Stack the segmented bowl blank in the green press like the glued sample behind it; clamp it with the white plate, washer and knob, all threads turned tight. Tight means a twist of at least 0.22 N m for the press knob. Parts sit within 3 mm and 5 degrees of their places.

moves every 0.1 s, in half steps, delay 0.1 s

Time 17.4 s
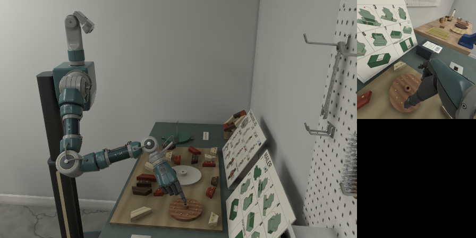C520 R505669497546588510522500402072t515488623i515606624m506544575r490540566l479539560e396642507

hold
hold
hold
R502512503t500502501i500498501
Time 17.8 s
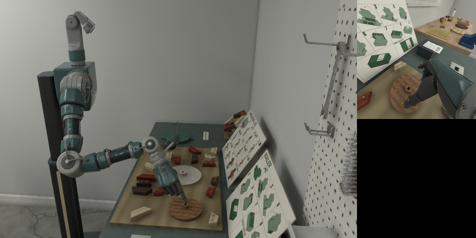C520 R506669497545588510522500402072t515488623i515606624m506544575r490540566l479539560e396642506

R507526507t500507502i500493502
R509538511500498500500t500512501i500488501
R512544511t500513501i500488501
R509540511
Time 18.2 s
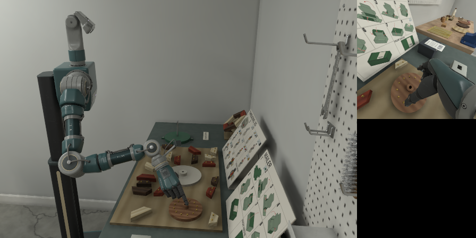C520 R507674498545589511522500403062t515494625i515597626m506544575r490540566l479539560e397643508

R508530509499500498500t500505500i499491499
R503516505i499491499
Rt500503498i500490499
Rt500508499i500495500
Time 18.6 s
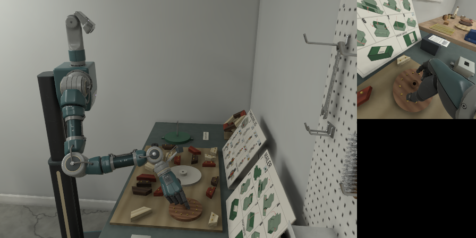C520 R509681500546588511523500403045t515504625i515584625m506544575r490540566l479539560e398646512

Rt500511500i500495501
Rt500511500i500495500
Rt500503500i500494500m500500499r500500499
Rt501513498i502484497m500500497r500500497l500501498
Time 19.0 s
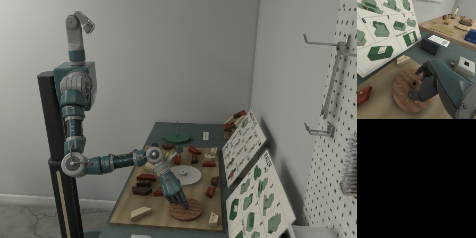C520 R509681499546588510523500403031t515514624i515577626m506544575r490540566l479539560e398646512

Rt500502500i500499500m501500500r500499500l501500500
Rt500505500i500497500m500500501r499500500
Rt499497501i499507501r500500501l500500501
hold
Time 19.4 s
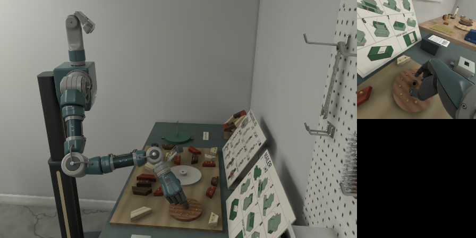C520 R509681499546588510523500403022t515521624i516571625m507544574r490540566l479539559e398646512

Rt500498500
Rt500502500i500501500
R497506502t500506500i500496500
R497516502500498500500
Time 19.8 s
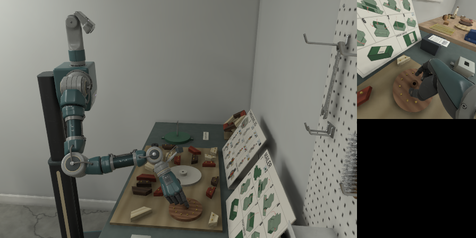C520 R509681499546588510523500403025t515519624i515574625m506544574r490540566l478539559e398646512

R497520502t500505500i500496500
R497518499t500505500i500496500e499498498
R498512501t500504500i500496500
R498506501t500504500i500496500
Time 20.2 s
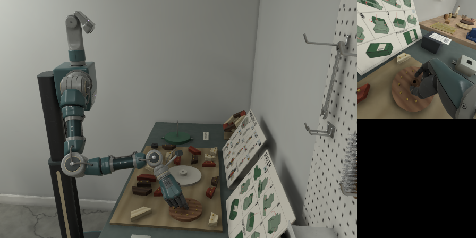C520 R509685499546588511524500403015t515526624i515570625m506544574r490540566l478539559e398646512

Rt500499500i500496500
Ri500495500
Rt500505499i500497499
Rt501510498i501493498m500500497r500500498l501500498
Rt500508498i500496498r500500497
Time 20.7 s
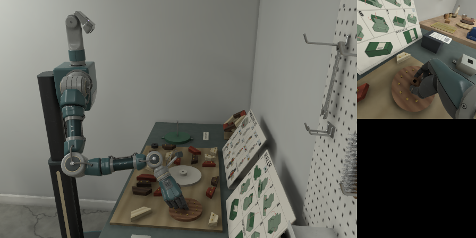C520 R509686499546588511524500403013t515527625i515565626m506544574r490540566l478539559e398646512

R498488501t500508498i500494498m500500497l501500497
R499474503500498500500m500500497r500500497
R498456513500494500500i501493499m500500497r500500497l500500498
R495440526500488500500i501492499m500500497r500500497l500500498
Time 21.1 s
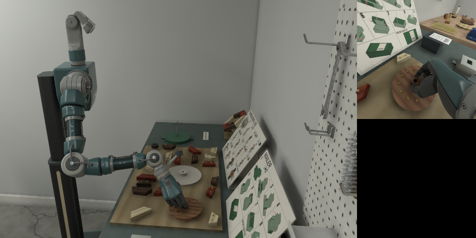C520 R509684499545588511524500403011t515529624i515566625m506544570r490540563l479539556e398646512

R495442553500482500500t501508498i501491498m500500497r500500497l500500498e498488482
R494456581500478500500t502510498i502489497m500500497l500501498e499494491
R493472599500474500500t502512497i502488496m500500497r500501498l500501498e501502502
R493480603500472500500t502513496i502487496m500500497r499501498l500501498e503504508
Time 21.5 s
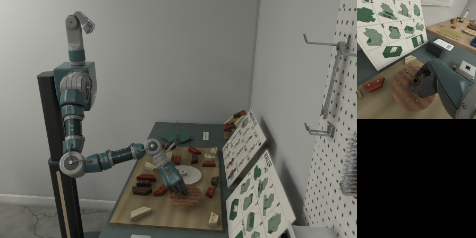C520 R509673510544588517536500407011t515529624i515565625m506544566r491540559l479540554e398644509

R493484603499472498500t501515496m500501498l500501498e505506508
R493484603499470498500m500501498r500501498e510506508
R493486603502468499500t501514496l500501499e512506509
R493484603503468501500r500502499e516504511
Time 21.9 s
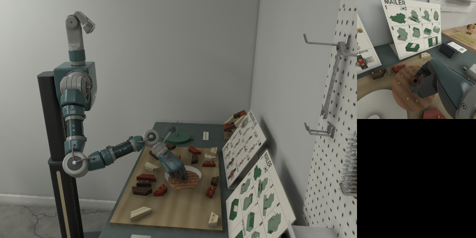C520 R508670533539588525555499416010t515529624i515565625m506545563r490541557l478541551e399645511

R493484603500466500500e522504512
R494484605500466500500e525504513
R494484605500466500500e528504515
R493484603500466500500e530504519
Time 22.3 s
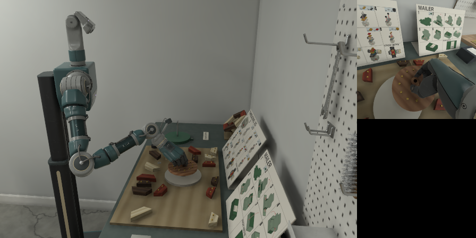C520 R507667556532588534574500433010t515529624i515565625m506545563r490543556l478542551e404647514

R493486603502464499500e533504522
R494484605502464499500e536504525
R494484605500464500500e541502529
R494484605500466500500e542502533
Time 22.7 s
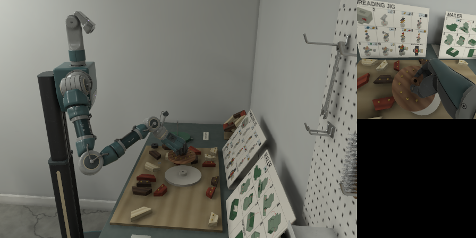C520 R506664579521588542589500454010t515529624i515565625m506545563r490543556l478542551e412648520

R494484605500466500500e544502536
R493484606502466499500e544500541
R493484603502466499500e545498543
R493484603500468500500e547496549
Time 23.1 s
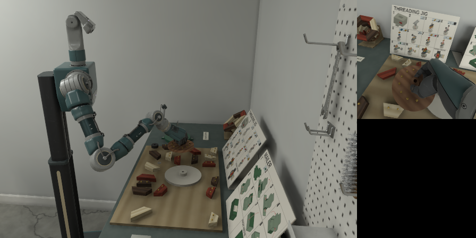C520 R505661601510588546598500479010t515529624i515565625m506545563r490543556l478542551e421648528

R494486605500470500500e547494553
R493486606500470500500
R493484606500472500500
R494484605502474499500
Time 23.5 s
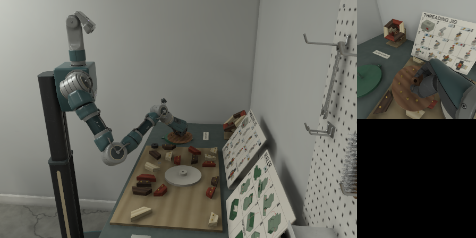C520 R503658624499588547600500502010t515529624i515565625m506545563r490543556l478542551e432647540

R493486603502476499500
R493486599499480498500e545472554
R491488588499484498500e545466543
R494490574500490500500e532476544
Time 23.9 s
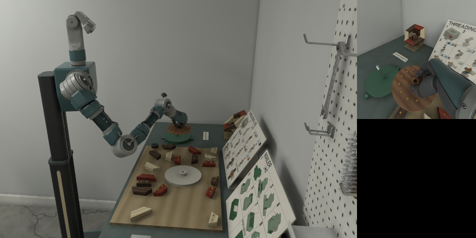C520 R502656646490588546598500520010t515529624i515565625m506545563r490543556l478542551e441643554

R494494558501494502500e516488542
R494494544502496499500
R495496526502496499500
hold
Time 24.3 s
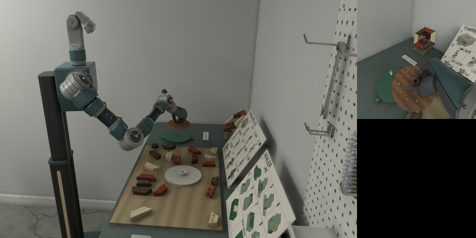C520 R502654660487588545597500526010t515529624i515565625m506545563r490543556l478542551e446640562

hold
hold
hold
hold
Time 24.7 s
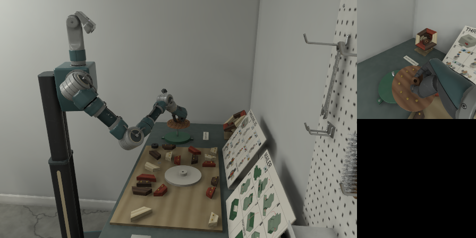C520 R502654661487588546596500527010t515529624i515565625m506545563r490543556l478542551e446640563

R498500501
hold
hold
hold
hold
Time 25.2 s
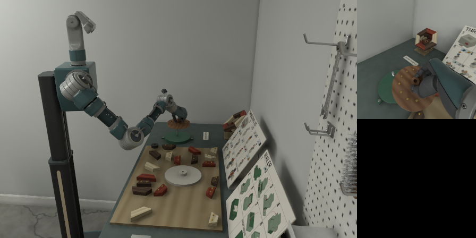C520 R502654661487588546596500527010t515529624i515565625m506545563r490543556l478542551e446640563

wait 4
R496500517
R494500536
R491500557497502499500
R490502572e509482560
